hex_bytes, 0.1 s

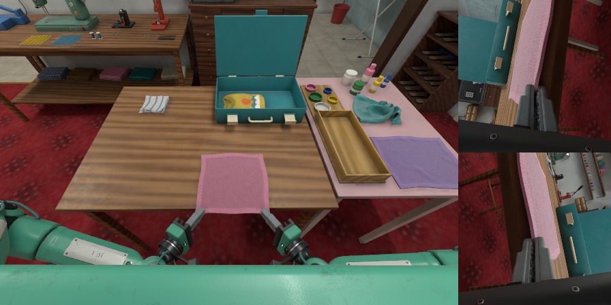R 118 630 241, -53 16 83, 1 -98 20, 3. L -94 629 243, 51 19 84, 0 98 -22, 3. Base. Head 0 52. Camera 635, 0 79 62, 100 0 0

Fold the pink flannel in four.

7ED83D8198637F7827FC07E97C381179F8007C2FD9800800800800800
